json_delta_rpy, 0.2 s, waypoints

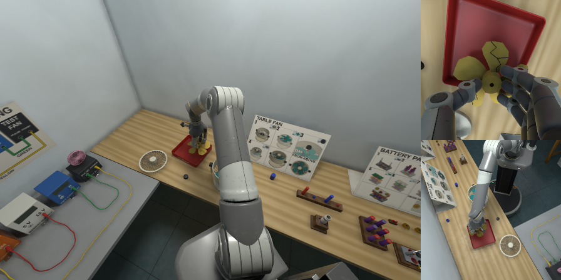R 704 -140 105, 1 -2 -100, 69 -72 2, 35, tips 0 -29 176, 30 25 178, 0 30 179, -30 24 178. Base. Head -27 46. Camera 12 120 891, 62 -31 -72, -45 -89 0

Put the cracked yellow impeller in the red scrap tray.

{"arm": {"position": {"x": 31.0, "y": 31.9, "z": 0.5}, "rotation": {"roll": 0.1, "pitch": -0.3, "yaw": 15.5}, "grip": 0.13, "thumb": {"thumb_x": 0.0, "thumb_y": 2.0, "thumb_z": -1.0}, "index": {"index_x": 0.0, "index_y": -0.4, "index_z": -0.3}, "middle": {"middle_x": 0.0, "middle_y": -4.5, "middle_z": -1.0}, "ring": {"ring_x": 0.0, "ring_y": 0.7, "ring_z": -0.2}}, "base": {"forward": 0.1, "left": 0.0, "turn_left": 0.0}}
